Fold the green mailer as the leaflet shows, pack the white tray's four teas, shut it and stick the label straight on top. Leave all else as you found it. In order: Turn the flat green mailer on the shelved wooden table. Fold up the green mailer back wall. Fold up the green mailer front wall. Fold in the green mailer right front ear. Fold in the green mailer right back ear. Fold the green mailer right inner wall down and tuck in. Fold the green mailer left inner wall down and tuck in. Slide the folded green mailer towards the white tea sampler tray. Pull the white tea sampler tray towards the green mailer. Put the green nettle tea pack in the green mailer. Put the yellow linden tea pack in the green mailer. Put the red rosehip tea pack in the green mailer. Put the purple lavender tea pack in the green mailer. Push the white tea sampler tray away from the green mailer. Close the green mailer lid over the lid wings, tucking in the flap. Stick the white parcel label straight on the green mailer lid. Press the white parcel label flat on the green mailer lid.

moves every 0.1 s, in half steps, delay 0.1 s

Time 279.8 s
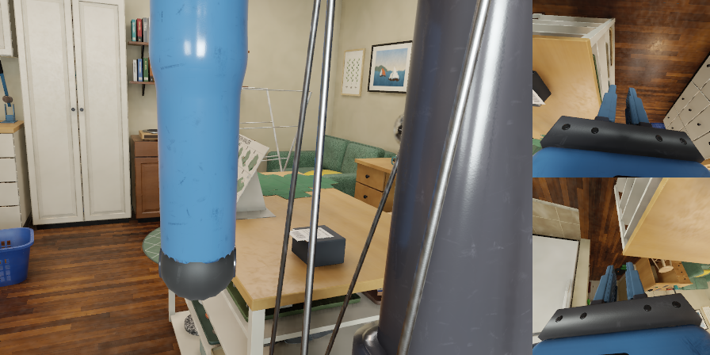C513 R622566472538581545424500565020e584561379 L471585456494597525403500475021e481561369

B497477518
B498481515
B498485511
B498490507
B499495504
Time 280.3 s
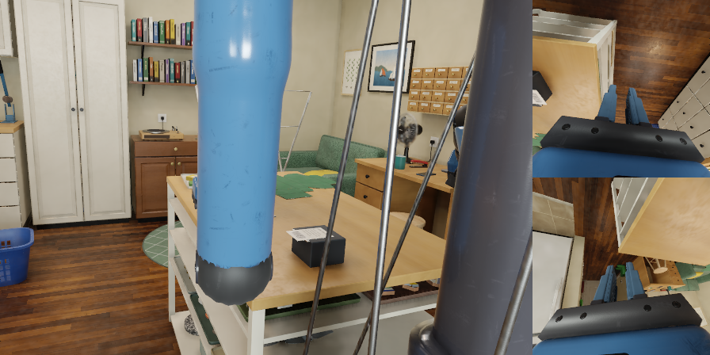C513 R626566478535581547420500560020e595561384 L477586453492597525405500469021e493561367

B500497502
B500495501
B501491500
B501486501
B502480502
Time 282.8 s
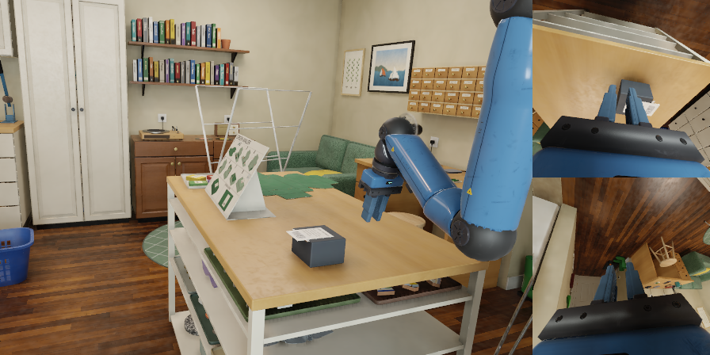C513 R724566534531581550415500553020e700561437 L577585496490597524408500461021e601561412

B504447505
B504450504
B504454504
B504458504
B503462504
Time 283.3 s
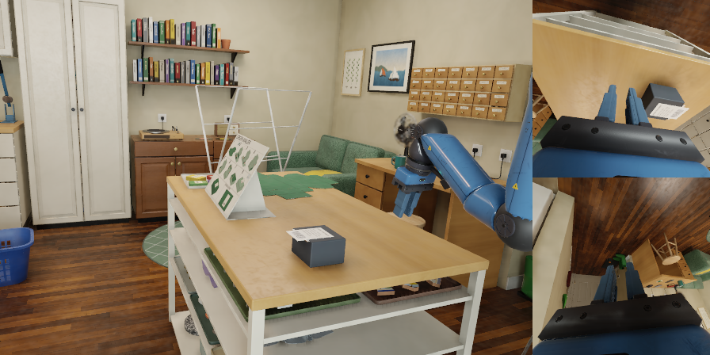C513 R744566547530581550415500552020e720561448 L597585507490597524408500460021e620561422

B503466504
B502470503
B502475502
B502480502
B501485501
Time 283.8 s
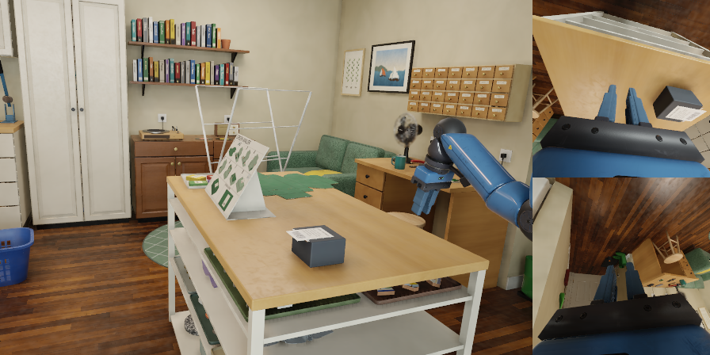C513 R758566556530581550414500551020e737561459 L612585515489597524409500459021e638561430

B500491501
B500496501
hold
hold
hold
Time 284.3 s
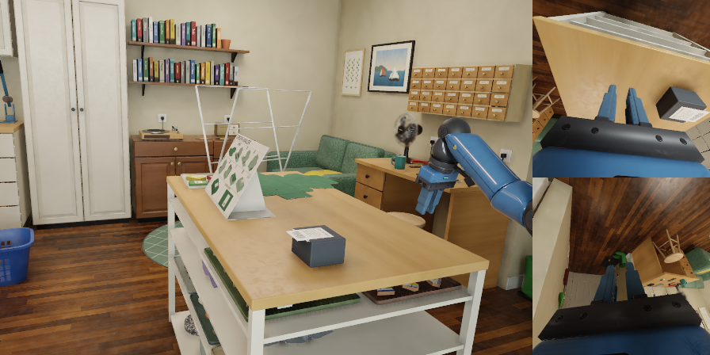C513 R760565557530581551414500551020e740561460 L614586515490597524409500459021e641561431

hold
hold
B500499501
B500497504
B500493510
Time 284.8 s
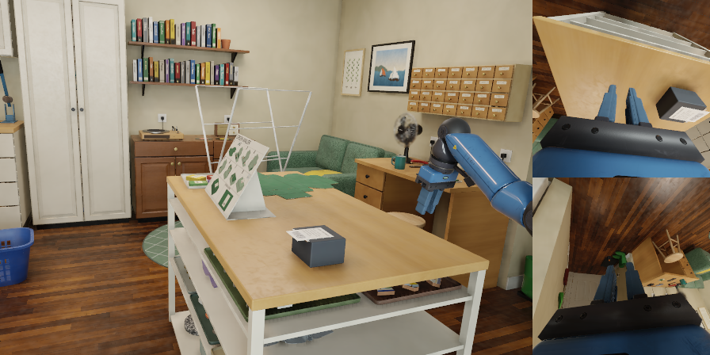C513 R760566558530581551414500550020e740561460 L614586515489597524409500458021e641561431

B499488516
B499483522
B499479527
B499475533
B499471538
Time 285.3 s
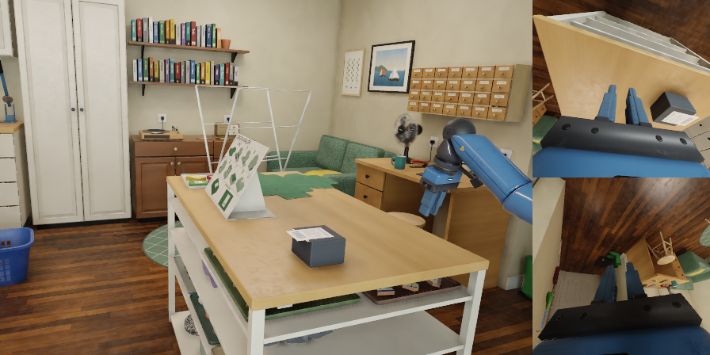C513 R757566566525581553409500542020e746561468 L616586511487597523413500450021e650561430

B500467543
B500463548
B500460552
B499457556
B500454560
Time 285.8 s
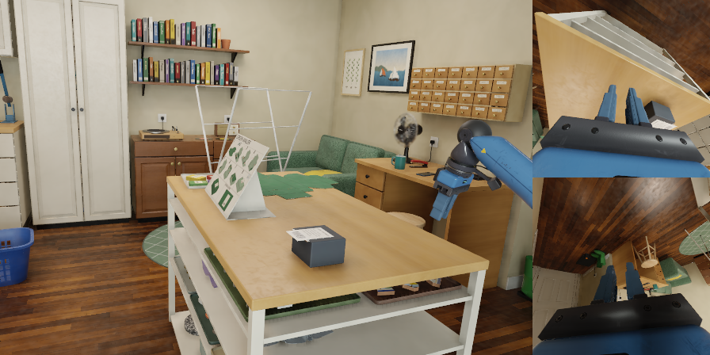C513 R750565582516581557403500526020e755561481 L620586504484597520423500436021e666561430

B500451564
B500449567
B500448570
B501446572
B501444573
